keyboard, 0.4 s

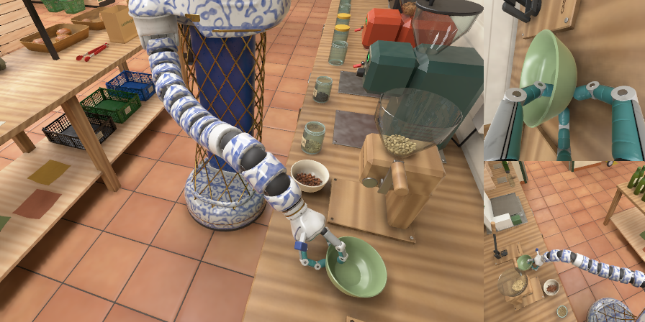R 218 643 309, 60 62 -50, -45 78 43, 29, tips 0 -21 141, 20 11 132, -21 12 133. Camera 672, -1 69 72, 100 2 0

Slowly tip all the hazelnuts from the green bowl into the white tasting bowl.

> z8 thumb 0 -10 1
